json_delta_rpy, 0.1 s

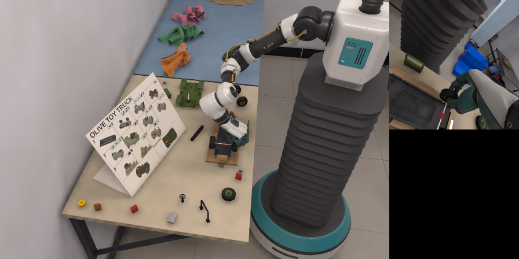R 311 -324 867, 0 0 -100, -24 97 -1, 14, tips 15 31 124, 24 60 126, 6 61 125, -10 42 56, -22 42 51. Base. Camera 1248 -58 1877, -64 -31 -70, -43 90 -1

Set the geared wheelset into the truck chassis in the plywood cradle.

{"arm": {"position": {"x": 0.1, "y": 0.0, "z": -2.2}, "rotation": {"roll": 0.1, "pitch": 0.0, "yaw": 0.5}, "grip": 0.00}}
